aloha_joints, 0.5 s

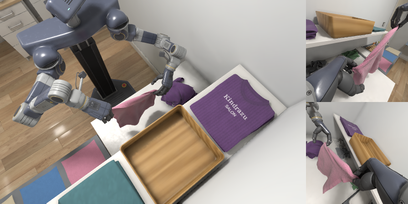R joints 38 103 -50 85 92 -89 12, 511 -108 479, 7 5 -100, 76 64 9, 0, tips 15 39 124, 22 51 126, 3 48 126, -12 47 122, -28 49 109. L joints 59 63 -50 94 100 -85 18, 474 180 335, -27 -66 -71, -92 39 -2, 47, tips 15 -16 125, 21 -78 126, 4 -78 125, -13 -79 122, -28 -80 109. Torso joints 571. Base. Camera 848 -98 1286, -30 22 -93, 59 81 0
[1.030, 1.093, -0.876, 1.632, 1.737, -1.487, 0.322, 0.49, 0.015, -0.016, 0.125, 0.021, -0.078, 0.126, 0.004, -0.078, 0.125, -0.013, -0.079, 0.122, -0.028, -0.080, 0.109, 0.672, 1.795, -0.866, 1.484, 1.598, -1.559, 0.208, 0.00, 0.015, 0.039, 0.124, 0.022, 0.051, 0.126, 0.003, 0.048, 0.126, -0.012, 0.047, 0.122, -0.028, 0.049, 0.109, 0.571, 0.000, 0.000, 0.000]

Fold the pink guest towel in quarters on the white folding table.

[1.091, 0.916, -0.859, 1.674, 1.765, -1.375, 0.399, 0.58, 0.015, -0.012, 0.125, 0.017, -0.068, 0.123, 0.010, -0.096, 0.125, -0.013, -0.082, 0.122, -0.028, -0.085, 0.109, 0.681, 1.776, -0.869, 1.503, 1.590, -1.553, 0.207, 0.00, 0.021, 0.082, 0.098, 0.018, 0.024, 0.112, 0.006, 0.034, 0.117, -0.012, 0.047, 0.122, -0.028, 0.050, 0.109, 0.571, 0.000, 0.000, 0.000]
